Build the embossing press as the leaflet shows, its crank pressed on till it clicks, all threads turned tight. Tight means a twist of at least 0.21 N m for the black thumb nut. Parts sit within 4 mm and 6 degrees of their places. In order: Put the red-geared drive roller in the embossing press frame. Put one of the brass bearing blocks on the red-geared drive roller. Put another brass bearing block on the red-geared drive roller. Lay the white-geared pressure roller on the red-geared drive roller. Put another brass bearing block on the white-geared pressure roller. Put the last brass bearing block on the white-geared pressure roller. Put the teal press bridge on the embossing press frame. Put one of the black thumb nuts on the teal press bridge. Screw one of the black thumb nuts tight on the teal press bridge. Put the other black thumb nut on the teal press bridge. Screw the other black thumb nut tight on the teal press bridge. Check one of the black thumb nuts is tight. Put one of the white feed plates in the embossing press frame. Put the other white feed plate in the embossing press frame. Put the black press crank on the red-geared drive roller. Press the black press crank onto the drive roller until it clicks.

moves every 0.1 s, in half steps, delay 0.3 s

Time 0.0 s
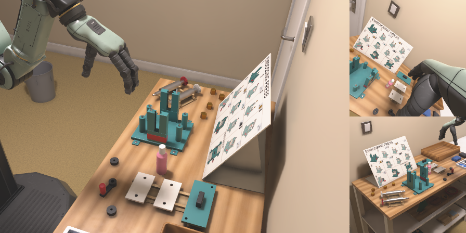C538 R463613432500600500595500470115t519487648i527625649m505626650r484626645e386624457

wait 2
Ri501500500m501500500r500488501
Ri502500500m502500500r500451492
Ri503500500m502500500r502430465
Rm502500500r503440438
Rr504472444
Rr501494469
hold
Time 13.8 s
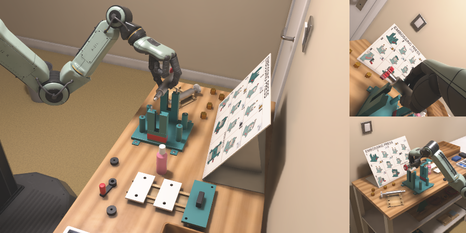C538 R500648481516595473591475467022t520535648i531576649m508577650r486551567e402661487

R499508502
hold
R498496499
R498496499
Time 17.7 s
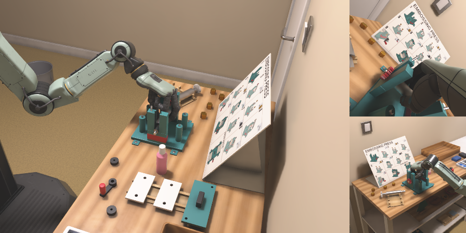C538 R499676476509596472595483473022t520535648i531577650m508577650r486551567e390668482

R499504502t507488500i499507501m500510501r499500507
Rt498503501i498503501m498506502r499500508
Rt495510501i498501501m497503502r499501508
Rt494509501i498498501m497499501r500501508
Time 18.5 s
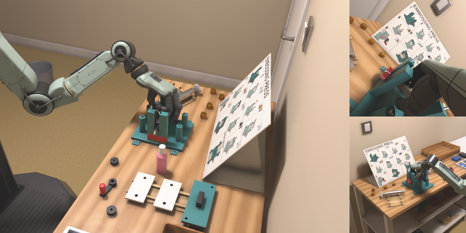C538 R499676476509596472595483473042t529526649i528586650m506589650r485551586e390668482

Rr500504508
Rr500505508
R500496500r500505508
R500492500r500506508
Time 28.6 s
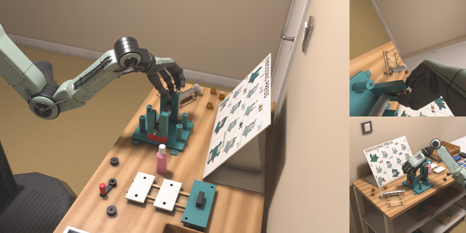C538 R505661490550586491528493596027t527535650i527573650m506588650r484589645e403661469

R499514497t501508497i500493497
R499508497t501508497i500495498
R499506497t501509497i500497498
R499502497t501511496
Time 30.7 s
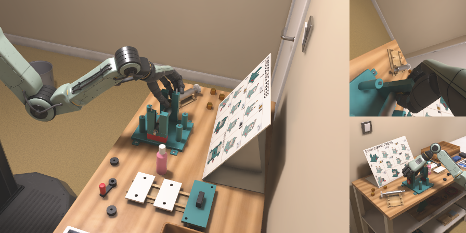C538 R505668490550586491528494596034t533532648i527582649m506588650r484589645e399664470

Rt490516500i500499500
Rt490517498
Rt496510498
Rt502505497
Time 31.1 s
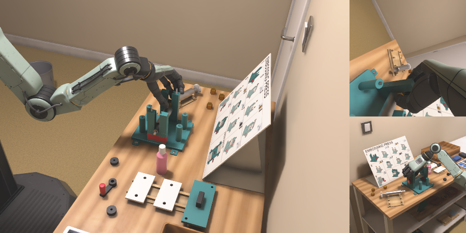C538 R504667490550586491528494596033t531534648i527582650m506588650r484589645e399664470

R503500503t510499496
Rt512493496
R498498504t512491495
R497492501t510489498
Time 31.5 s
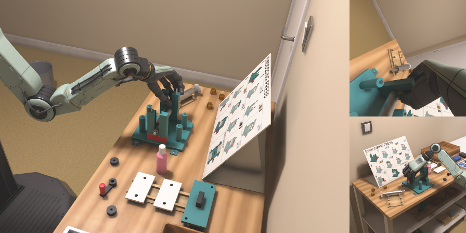C538 R504668490550586491528494596024t524542648i527582650m506588650r484589645e399664469

R496482500t499494503
R496470500t492499505
R493458501t490502504
R490448502t493501502
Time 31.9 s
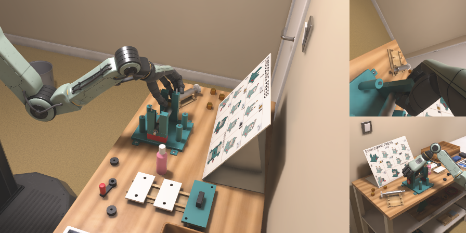C538 R504667490550586491528494596033t538533643i527582650m506588650r484589645e399663470

R490444509
R493450517498500499500
R508464536497502497500
R527484555495504496500
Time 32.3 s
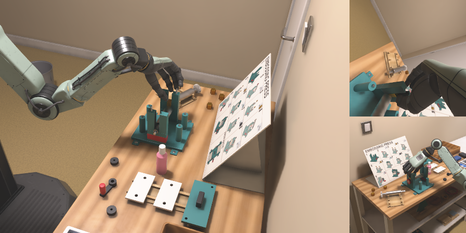C538 R503658491551586491528494596035t529531648i527582650m506588650r484589645e402662469

R553508564493504497500
R577526565493502497500
R590542558495502496500
R595550552497502497500
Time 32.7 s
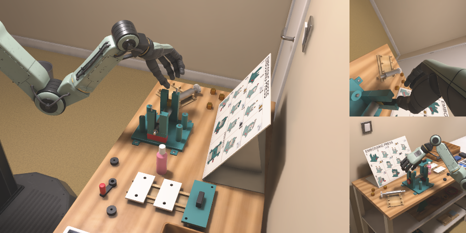C538 R505650498552585488529495596036t528530649i527582650m506588650r484589645e407659474

R590556543497502497500
R583562535498502495500
R569566527
R555568519500500496500
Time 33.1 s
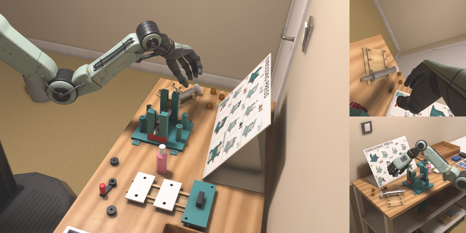C538 R524659511552584484531499595036t528530649i527582650m506588650r484589645e415652481

R537560509
R523544501
R512528498
R503514497
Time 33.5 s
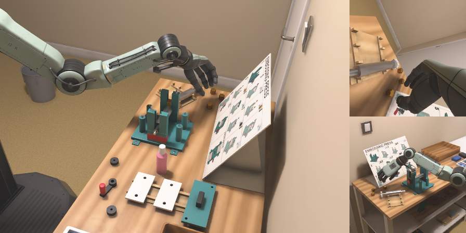C538 R539673517553583481532500595036t528530649i527582650m506588650r484589645e421645485

hold
hold
hold
hold
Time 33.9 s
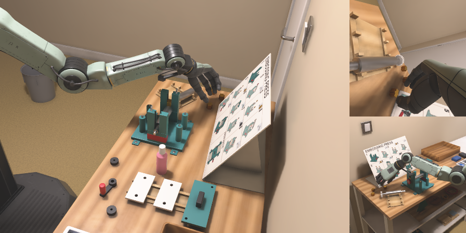C538 R543679517554582482532500595036t528530649i527582650m506588650r484589645e422644485

hold
R501500498
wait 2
R501506498
R503512499
R505520498
R508526497498498499500
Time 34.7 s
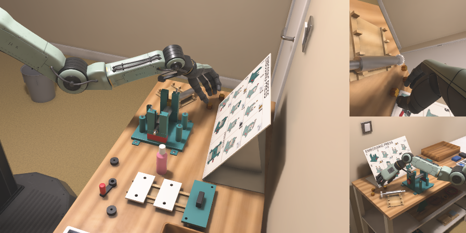C538 R543680517554582482532500595036t528530649i527582650m506588650r484589645e422644484

R509528495
R508524497
R505516498
R501508498
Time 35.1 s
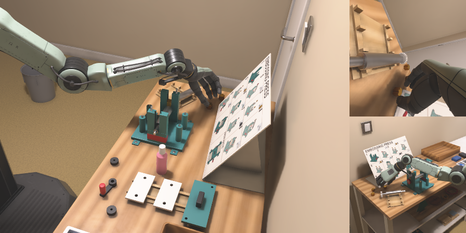C538 R544684517555582482531500595036t528530649i527582650m506588650r484589645e423644484

R500502500
hold
hold
hold
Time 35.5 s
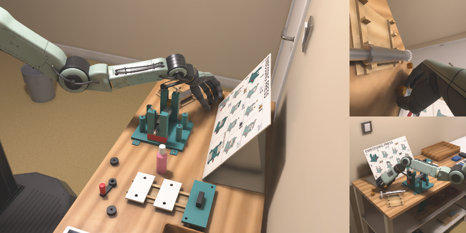C538 R545688516555582482531501595036t528530649i527582650m506588650r484589645e424643484

Rt499508501i501492500
hold
Ri500492500
hold
Rt500503499i499494499
Rt500504498i499492498
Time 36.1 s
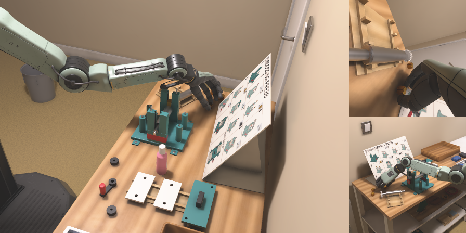C538 R545688516555582482531500595028t527536650i528577650m506588650r484589645e424643484

Rt500503498i500491498
Rt500503498i500491497
Rt500506497i501493497
Rt501511497i501496498
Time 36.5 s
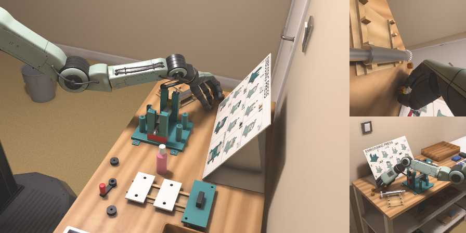C538 R545688516555582482531500595026t527536650i527574650m506588650r484589645e424643484

hold
hold
hold
R500496500
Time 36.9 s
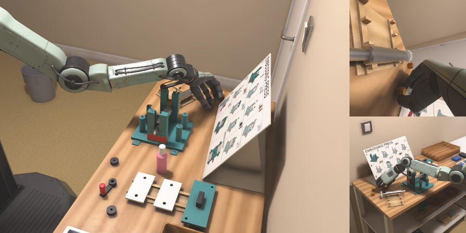C538 R545688516555582482531500595026t527535648i528572650m506588650r484589645e424643484

R500486500
R499474497
R494454493
R487436486
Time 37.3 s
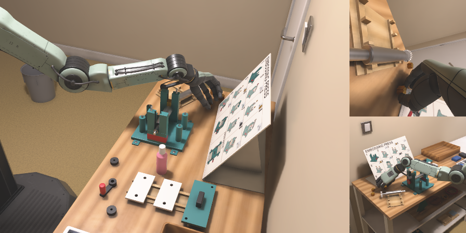C538 R545688516555582482531500595024t528538648i528575650m506588650r484589645e424643484

R475422472502502501500
R462414456499504502500
R449416441499506502500
R437424429500506500500
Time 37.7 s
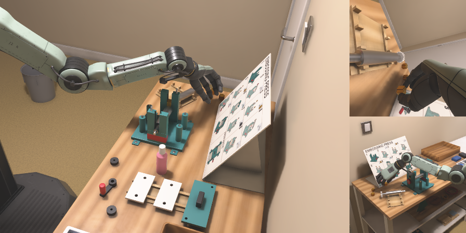C538 R544678515555582482531500595024t528538648i528575650m506588650r484589645e423644483

R432434421500506500500
R428444415499508502500
R425452411499508502500
R423458411499508502500
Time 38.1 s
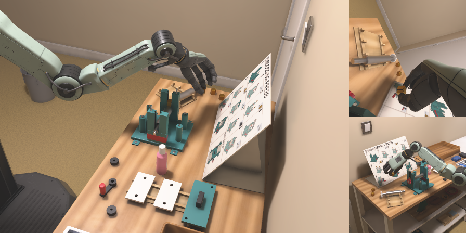C538 R533660503555581480534500594024t528538648i528575650m506588650r484589645e418649478

R421466410499508502500
R421474410500508504500
R424484413500508504500
R432496421499508502500
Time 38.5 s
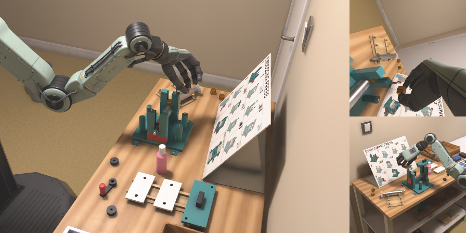C538 R516649483554581477539499592024t528538648i528575650m506588650r484589645e412655470

R449514441
R466524462499504502500
R484526480
R494524493
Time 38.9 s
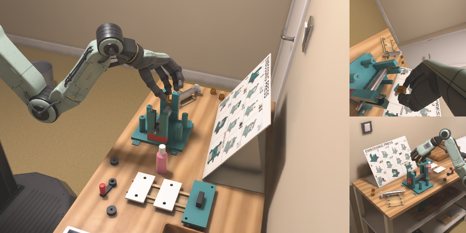C538 R500645465552582475544499590024t528538648i528575650m506588650r484589645e404660461

R499516497
R500510500
hold
R500500500
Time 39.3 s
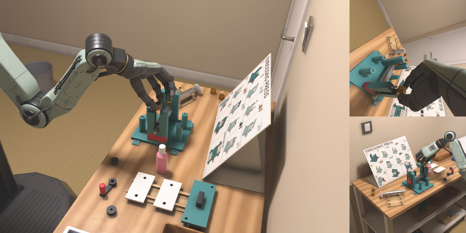C538 R495650459551582474546500589024t528538648i528575650m506588650r484589645e398663460

hold
hold
R500500500501498498500
R500500500503496497500
R499504497506494496500
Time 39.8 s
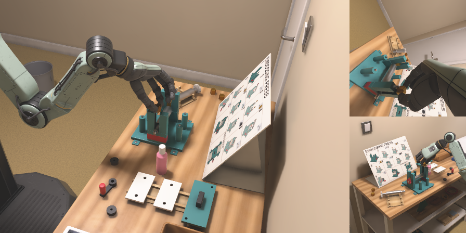C538 R495652459551582474546500589024t528538648i528575650m506588650r484589645e398663460

R498506495509490493500
R499506497
R501508498503496497500
R500514500
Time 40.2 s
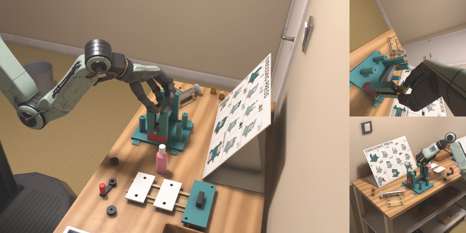C538 R495652459554581478542496591024t528538648i528575650m506588650r484589645e397664459

R498518499
R500522500
R500528500
R500532500
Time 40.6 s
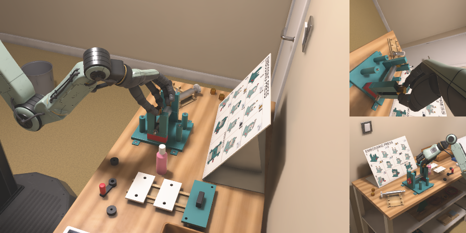C538 R495655459556581482539493592024t528538648i528575650m506588650r484589645e394665458

R500534500
R500532500
R500530500
R500522500
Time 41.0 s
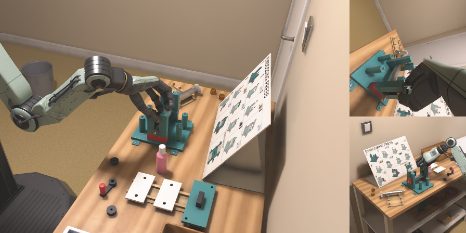C538 R495661459556581482539493592024t528538648i529575650m506588650r484589645e391667460

R500514500
R500508500
hold
R500502500
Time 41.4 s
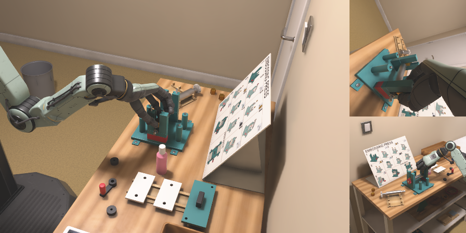C538 R495667459556581482539493592024t528538648i529575650m506588650r484589645e387669461

hold
hold
hold
Rt504494500i500508500
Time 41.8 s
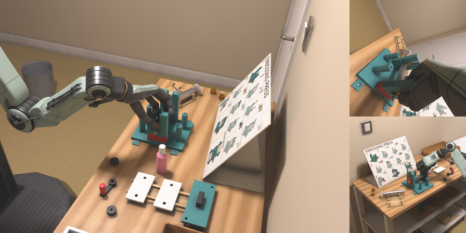C538 R495668459556581482539493592024t528538648i529575650m506588650r484589645e387669461

Rt506491500i500507500
Rt507489500i500507500
Rt501495500
Rt496500501i499500500
Rt494503501i499498500
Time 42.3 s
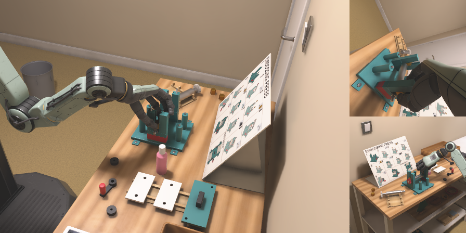C538 R495668459556581482539493592031t531534648i529580650m506588650r484589645e387669461

hold
Rt497501500
hold
hold
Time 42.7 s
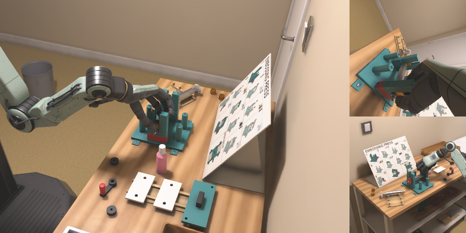C538 R495668459556581482539493592036t530530649i528582650m506588650r484589645e387669461

R498496499t492494500i503506500m503499500r502463470
R497492501t492493500i503508500m503501500r503461438
R495480502m502501500r503469439
R488466488r504479444
R484450491r500498485
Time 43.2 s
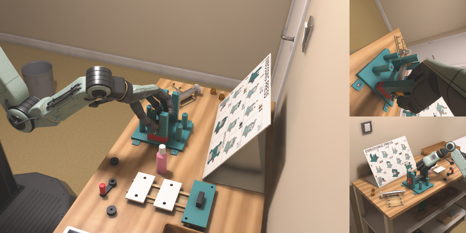C538 R495668459556581482539493592036t526530649i528582650m506588650r483579641e387669461

R488444503503502499500r500499498
R495444517502506501500
R498444525502514501500r500500502
R505446539507528499500r500500501
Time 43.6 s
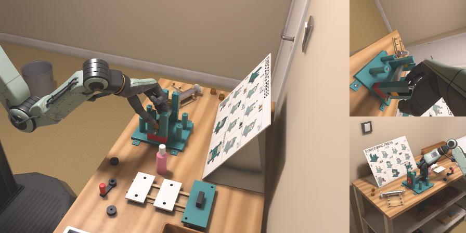C538 R493661459557581482539493592045t520524649i531588650m508589650r486550577e389668460

R516456555512540498500
R526474567511548500500
R530488572511552500500
R530500572512554498500
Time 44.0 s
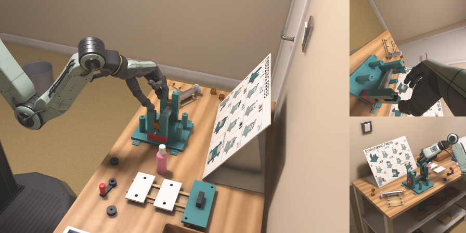C538 R493649464554581478550490586046t520524649i531588650m508589650r486549580e394666462

R529508571512554497500
R530514572512554497500
R532520572512554497500
R533526575512556498500
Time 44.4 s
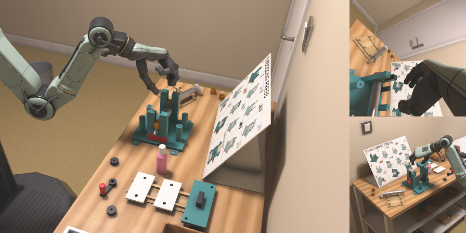C538 R499645479543584466579483559046t520524649i531588650m508589650r486549580e397665475

R533530575513556499500
R533534575514558497500
R531534570512554498500
R528532562509548499500
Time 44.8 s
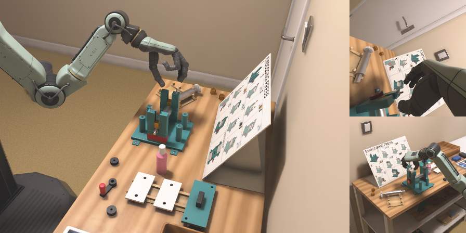C538 R505649494528587460596478519046t520524649i531588650m508589650r486549580e400662489

R526532557510544498500
R524532551510540498500
R520530545509534499500
R518528540509532499500
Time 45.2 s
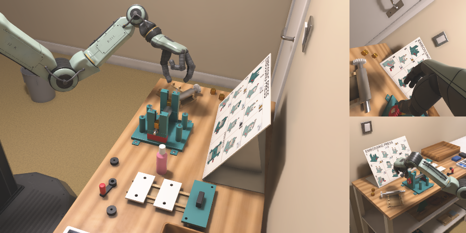C538 R511657509512591460595478477046t520524649i531588650m508589650r486549580e407653503

R518528538510530498500
R516532533507528499500
R512534527507524499500
R511536524507520499500
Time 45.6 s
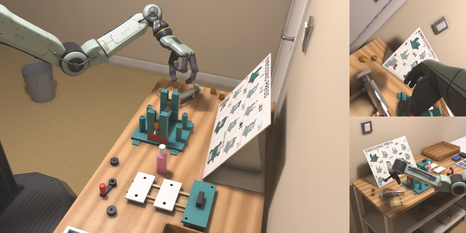C538 R515664520502593464584479450046t520524649i531588650m508589650r486549580e415642512

R509536519504516500500
R504538510503512499500
R501532503503506499500
R502518501
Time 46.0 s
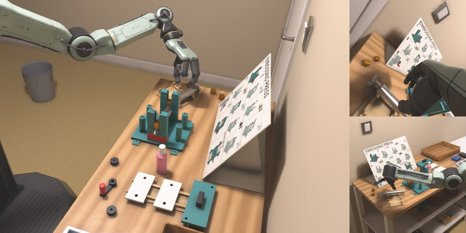C538 R518671527496595469572481433046t520524649i531588650m508589650r486549580e422630518

R501506498
hold
hold
hold
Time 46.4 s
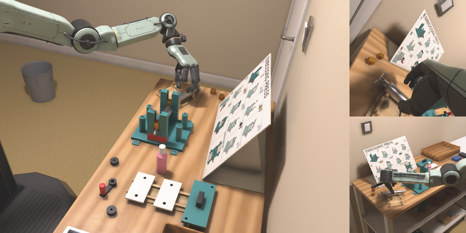C538 R519678528494595471568482429046t520524649i531588650m508589650r486549580e424625520

R500506500
R500512500
R499520497
R498528495502502501500
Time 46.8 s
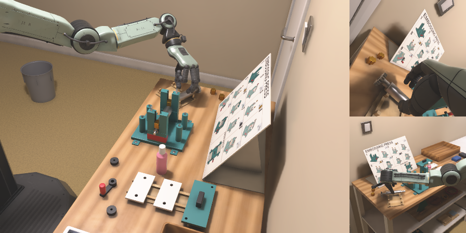C538 R519678528494595471568482429046t520524649i531588650m508589650r486549580e424625519

R498530495
R499524497
R499518497
R500510500
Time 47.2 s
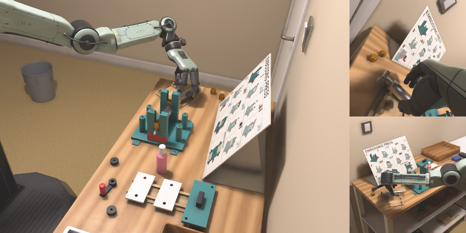C538 R518683528494596471568483429046t520524649i531588650m508589650r486549580e424625519

R500504500
hold
hold
Rt500504500i500496500m500496500
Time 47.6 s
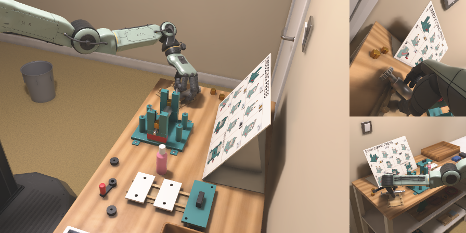C538 R518687527494596472568483428046t520524649i531588650m508589650r486549580e425625519

Rt500506500i500495500m500495500
Ri500495500m500495500
Rt500505500i500495500m500494500
Rt500504500i500495500m500495500
Rt500504500i500495500m500494500
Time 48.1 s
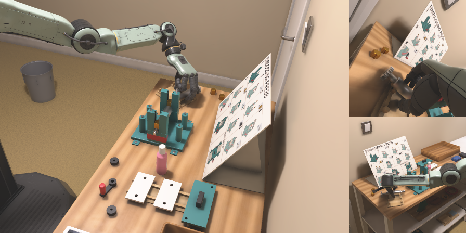C538 R518687527494596472568483428040t520527649i531585650m508586650r486549580e425625519

Rt500505500i500494500m500494500
Rt500505500i500494500m500499500
Rt500506498i500497499m500496498
Rt502520494i499491497m499490496r500500497
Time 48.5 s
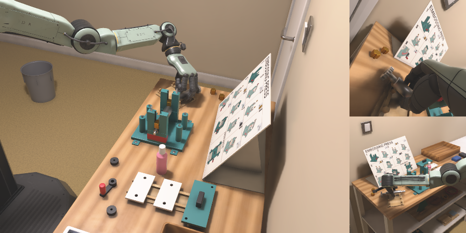C538 R518687527494596472568483428028t520532649i531579650m508580650r486549580e425625519

Rt503533487i498485494m499483493r500500496
Rt504536486i497482494m499482492
R500496500t504536486i497482494m499481492r500500497
R500494500r500500497
